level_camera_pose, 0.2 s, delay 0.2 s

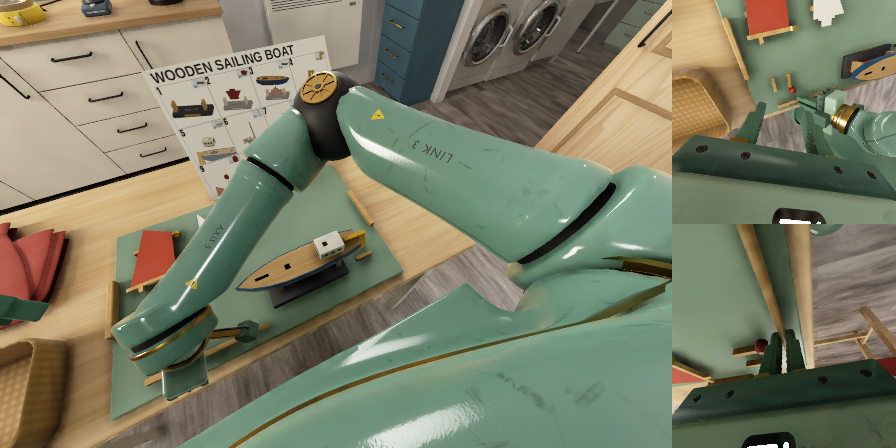R -252 456 8, -35 93 -15, 43 2 -90, 8. L -384 282 53, 31 95 1, 95 -31 3, 50. Base. Camera 488, 0 84 53, 100 0 0
R437614252465593485543502410008 L404571263531595501595469503050 B500500500

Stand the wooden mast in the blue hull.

R437609252465593485543502410000 L404570263
